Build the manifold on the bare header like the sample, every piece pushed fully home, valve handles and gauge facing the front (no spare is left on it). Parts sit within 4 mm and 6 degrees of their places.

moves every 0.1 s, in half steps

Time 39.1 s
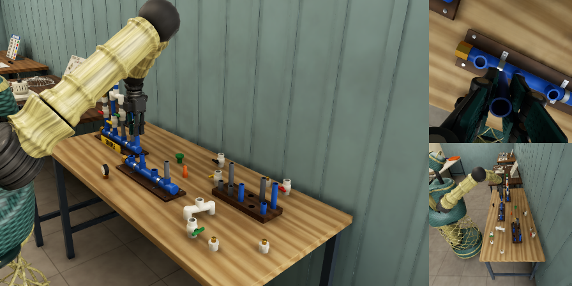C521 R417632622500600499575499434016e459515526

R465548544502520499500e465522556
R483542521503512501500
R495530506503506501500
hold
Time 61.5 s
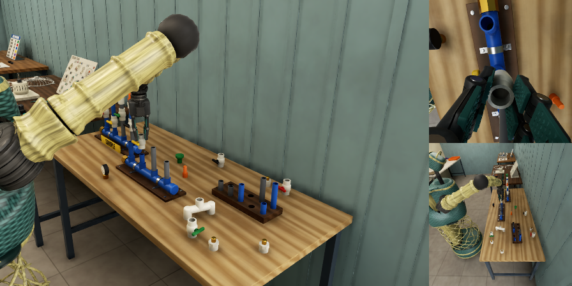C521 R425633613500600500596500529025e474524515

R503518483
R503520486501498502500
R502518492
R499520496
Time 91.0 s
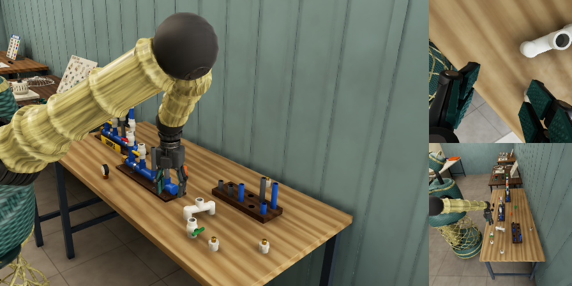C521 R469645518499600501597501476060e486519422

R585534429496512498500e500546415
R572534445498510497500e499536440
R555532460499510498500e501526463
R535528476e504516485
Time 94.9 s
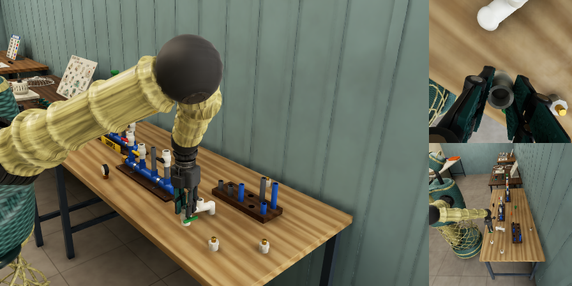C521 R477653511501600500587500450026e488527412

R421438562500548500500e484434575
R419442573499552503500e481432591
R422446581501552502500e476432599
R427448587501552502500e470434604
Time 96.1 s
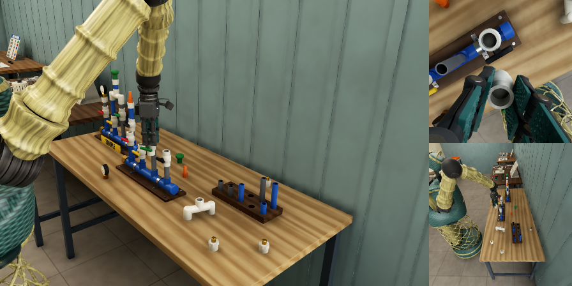C521 R443619573500600499487499401026e462490476

R498466606503546501500e459490577
R501480589502538499500e466496567
R505492570502528499500
R505502543503520501500
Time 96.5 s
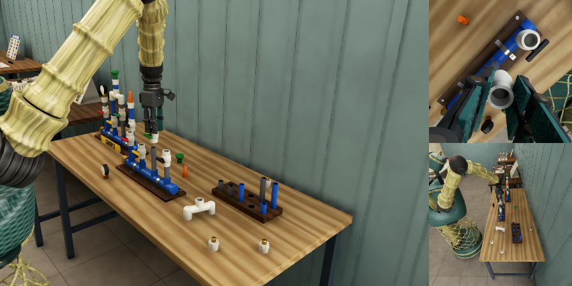C521 R443616591500600499462499408026e455489491

R504510519503512501500
R502508506502506499500
hold
hold
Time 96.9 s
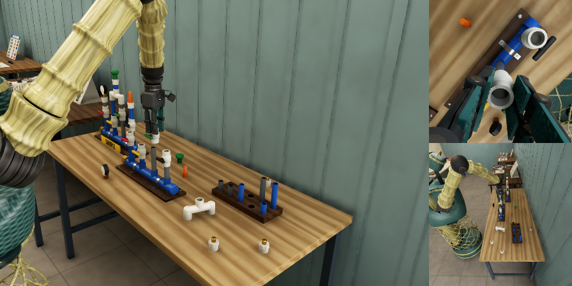C521 R443617592500600500458500409026e453489494

hold
hold
hold
R497504502500498500500
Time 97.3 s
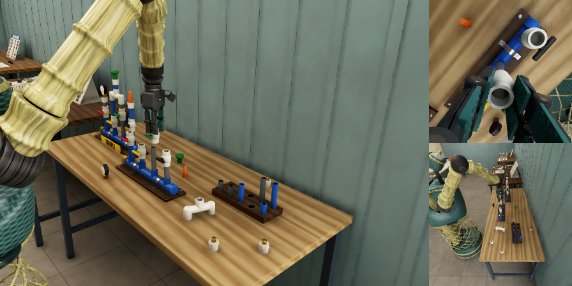C521 R443617592500600500458500409026e453489494

R489514505500496500500
R486520505
R488520504499498498500
R494518502
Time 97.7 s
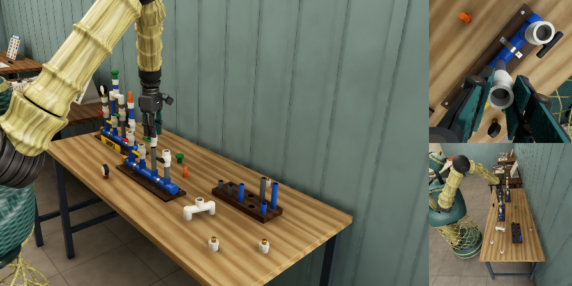C521 R440621593501600500460500408026e452490498

R498518501
R500520500
R499522498
R499522498
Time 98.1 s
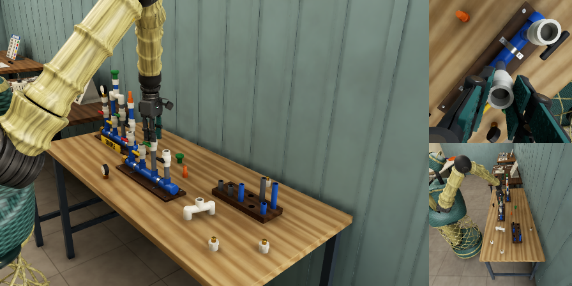C521 R441626593501600500460500408026e452491500

R500522500
R500524500
R500534500
R500536500
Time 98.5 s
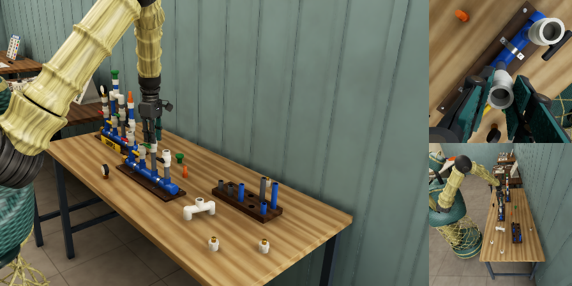C521 R440627593501600500460500408026e451492503

R500532500501500502500
R502522499
R502510499
R500504500
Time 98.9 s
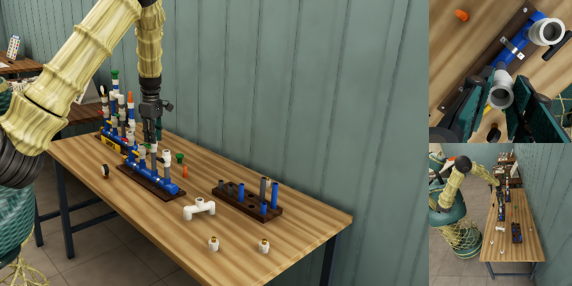C521 R441627593501600500460500408026e451491502

hold
hold
R500500500
hold
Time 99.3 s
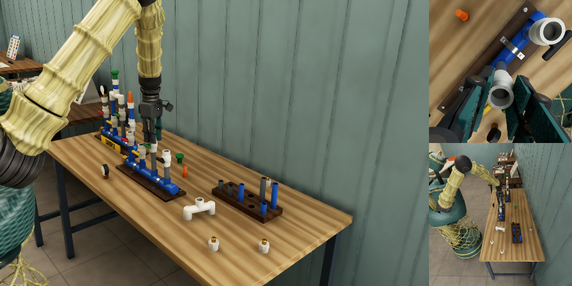C521 R441627593501600500460500408026e451491502

hold
hold
R500500500500500500519
hold
hold
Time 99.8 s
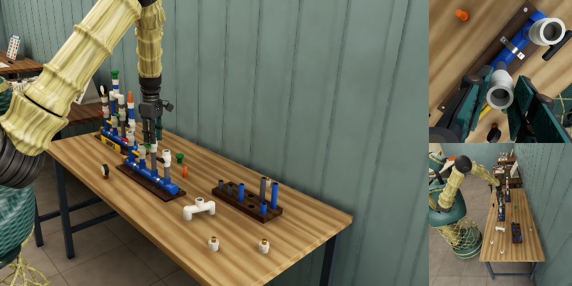C521 R441627593500600500460500408040e451491501

hold
hold
hold
R500486500
R500470500
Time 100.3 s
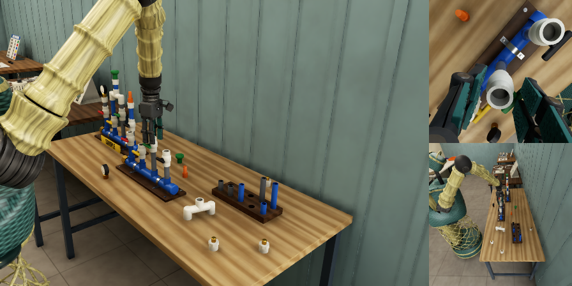C521 R441626593500600500460500408045e451491501

R509450496
R526442492500502500500e509488457
R557464485e528502456
R586496477500504500500e541516464
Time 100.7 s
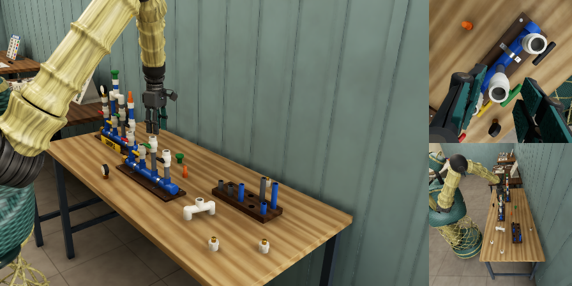C521 R447616591501600501459501409045e453489492

R604530474e551528475
R610552473498504501500e556540483
R612562471499504498500e555546488
R610566470499504498500e554546490
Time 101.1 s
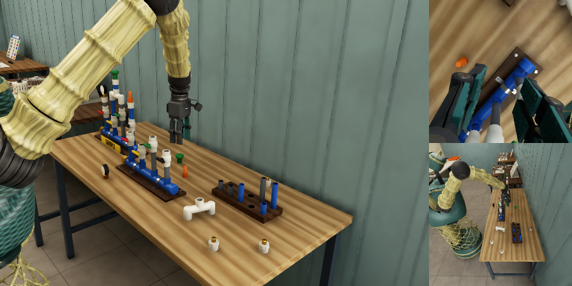C521 R471626585500600500456500410045e465497488

R609568471500504500500e552548491
R607568472502504499500e552552491
R604570474501504497500e549554493
R595568476499504498500e545554498
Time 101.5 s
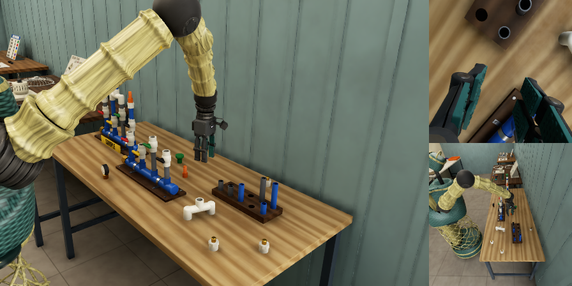C521 R495641579500600500453500411045e477509485

R576562479
R556554486502502499500
R531540493
R512526496501502497500
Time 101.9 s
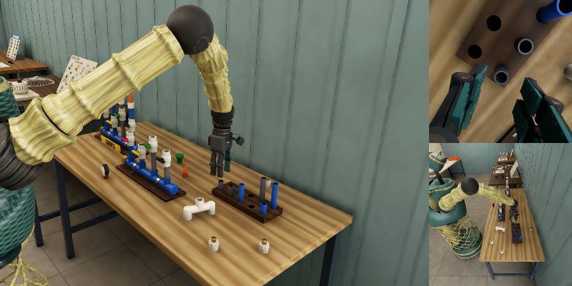C521 R508653575499600500452500412045e484518486

R503512501
hold
hold
hold
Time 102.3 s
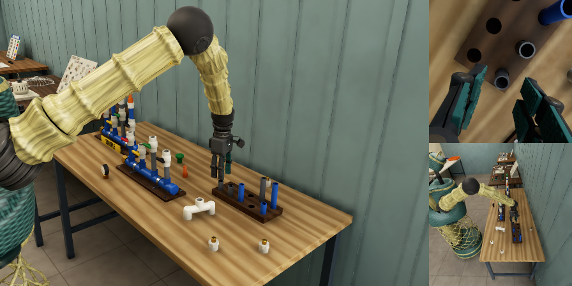C521 R508654575500600500451500413045e484518487

R499516498500500500491
R501534497e510520508
R502550499e513528515
R502554499e512530521
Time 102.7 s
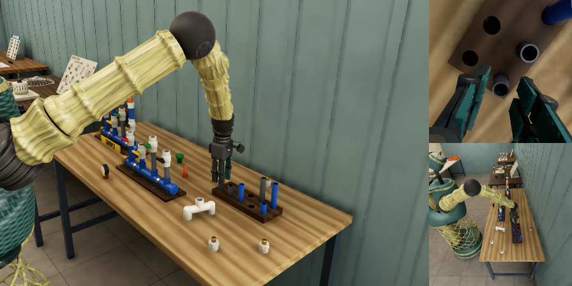C521 R509661575500600500451500413036e485522489

R499544498e508524519
R498526501e505516511
R497510499
hold
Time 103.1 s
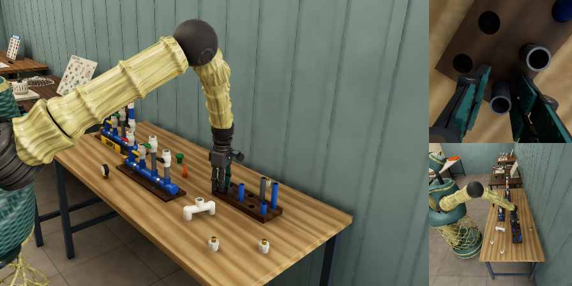C521 R508668575500600500451500413036e487525492

hold
hold
R500500500500500500464
hold
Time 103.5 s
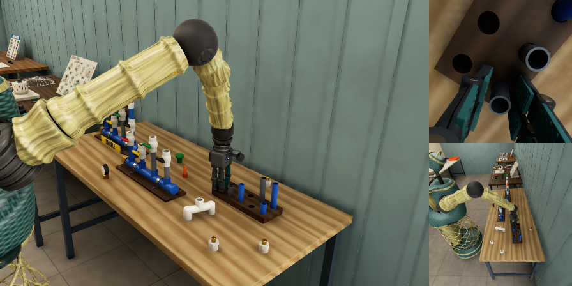C521 R508668575500600500451500413022e487525492

hold
hold
hold
hold
R498486501
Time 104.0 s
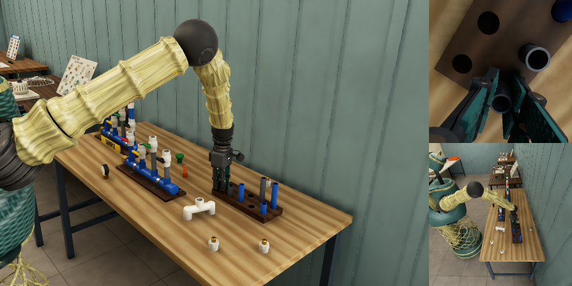C521 R508668575500600500451500413017e487525492

R498466501500498500500
R494436502500492500500
R486414505500486500500e486460466
R463402521499478498500e481458472
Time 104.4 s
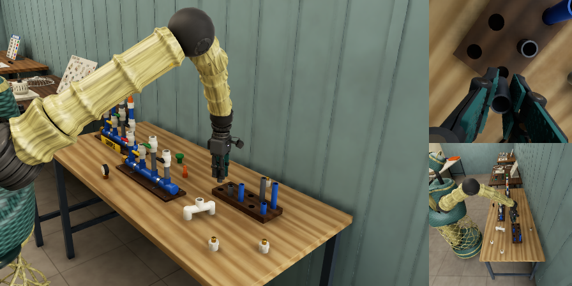C521 R506653576501600501459501409017e484519486

R438404533497468499500
R415418546498464501500
R402432556498464501500e469468519
R396446557500466500500e472476527
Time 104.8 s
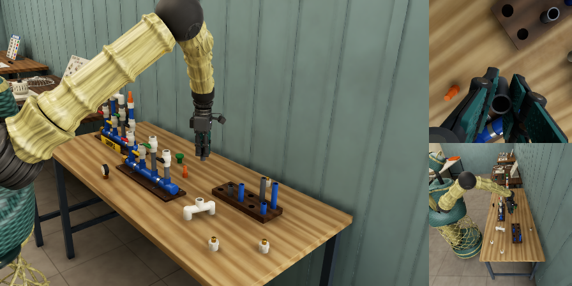C521 R487636586501600500484500401017e478510487

R395454558501466502500e470480533
R395454558501464502500e469482536
R393456560498464501500e470486540
R393456560500464500500e467488544
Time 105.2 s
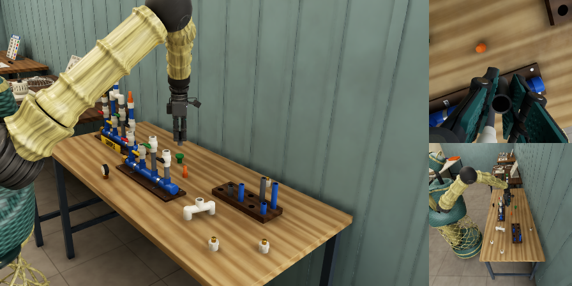C521 R464626599501600499511499401017e470505495

R393458560501464502500e466490546
R393458560501466502500e466492546
R393458560500466500500e464494549
R393458560500464500500e463496552
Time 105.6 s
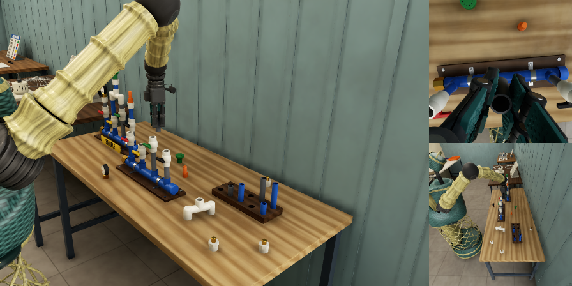C521 R440616612501600500537499407017e462503506

R393462560499464503500e462498553
R395474558501466502500e459504557
R401490554500468500500e463512559
R423514544500474500500e473520555
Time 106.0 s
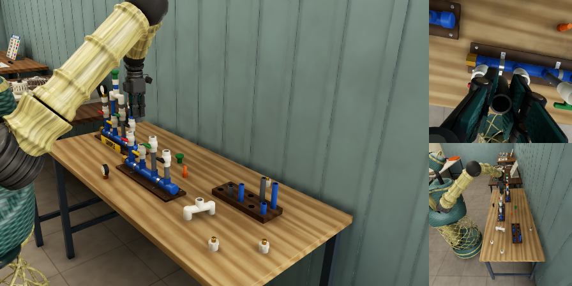C521 R418612624501600499560499420017e453503519

R447534529501480502500
R474538515501486502500
R492528503501492502500
R497514499
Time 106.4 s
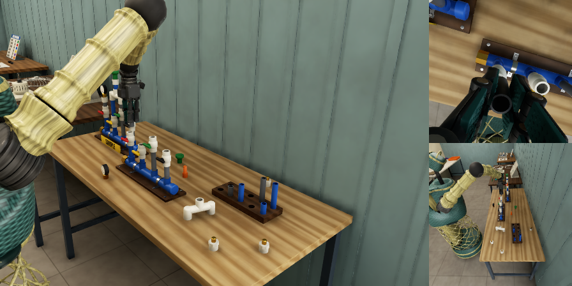C521 R413619627500600500567500425017e451508526

hold
hold
R493508497501500497500
R487518495
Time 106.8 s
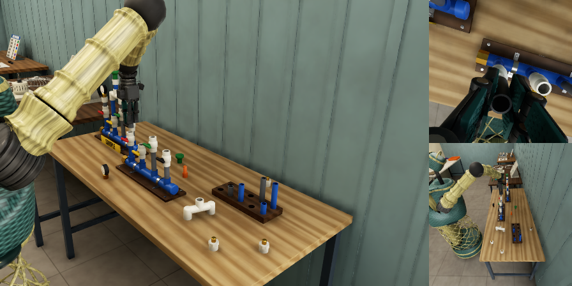C521 R412621627501600500567500425017e450508526

R487520495
R492516496
R498518497
R500520500e505512507
